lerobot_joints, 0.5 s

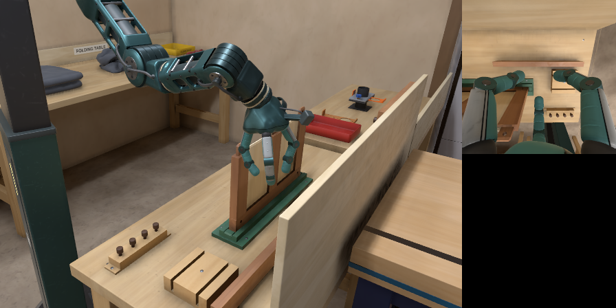R joints 80 48 60 39 -82 110, 252 -583 1047, 6 -18 -98, -98 17 -9, 57, tips 0 -36 152, 32 18 152, -32 18 152. Torso joints 792. Base. Camera -242 -1106 1422, 54 73 -43, 81 -58 3
{"j1.pos": 80.4, "j2.pos": 47.7, "j3.pos": 59.7, "j4.pos": 39.0, "j5.pos": -82.4, "j6.pos": 109.9, "grip.pos": 38, "thumb_x.pos": 0.0, "thumb_y.pos": -36.4, "thumb_z.pos": 152.4, "index_x.pos": 32.0, "index_y.pos": 18.5, "index_z.pos": 152.2, "middle_x.pos": -31.5, "middle_y.pos": 18.2, "middle_z.pos": 152.2, "t1.pos": 792.0, "forward.pos": 0.0, "left.pos": 0.0, "turn_left.pos": 0.0}

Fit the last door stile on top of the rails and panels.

{"j1.pos": 80.4, "j2.pos": 47.9, "j3.pos": 59.8, "j4.pos": 39.0, "j5.pos": -82.7, "j6.pos": 110.1, "grip.pos": 38, "thumb_x.pos": 0.0, "thumb_y.pos": -37.1, "thumb_z.pos": 152.3, "index_x.pos": 32.0, "index_y.pos": 18.7, "index_z.pos": 152.9, "middle_x.pos": -32.2, "middle_y.pos": 17.9, "middle_z.pos": 152.9, "t1.pos": 751.3, "forward.pos": 0.0, "left.pos": 0.0, "turn_left.pos": 0.0}
